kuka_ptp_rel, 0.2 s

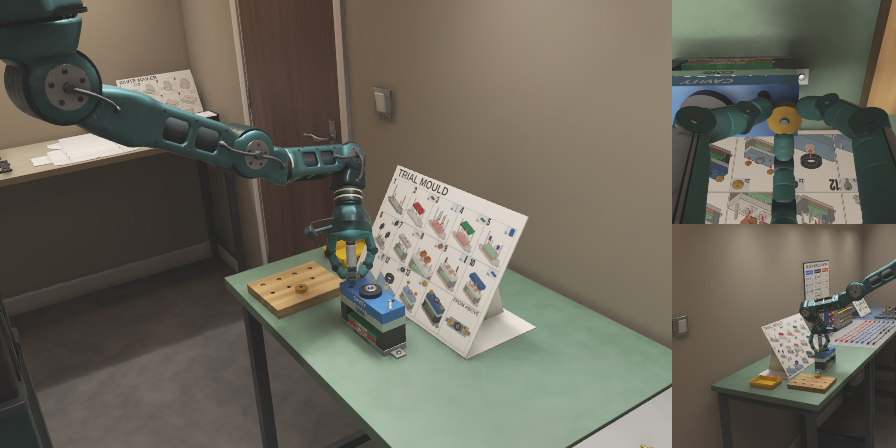R joints -14 54 25 -30 -107 -49, 573 71 118, -1 -1 -100, 48 88 -1, 25, tips 0 -20 152, 18 11 152, -19 11 152. Torso joints 831. Base. Camera 17 -977 746, 41 82 -39, 88 -47 -7

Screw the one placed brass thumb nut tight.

PTP_REL {A1 -0.64, A2 -5.53, A3 12.04, A4 -3.64, A5 -1.76, A6 -9.32}
SET_thumb({thumb_x 0.0, thumb_y -1.7, thumb_z 0.9})
SET_index({index_x 1.9, index_y 1.4, index_z 0.3})
SET_middle({middle_x -2.1, middle_y 1.3, middle_z 0.0})
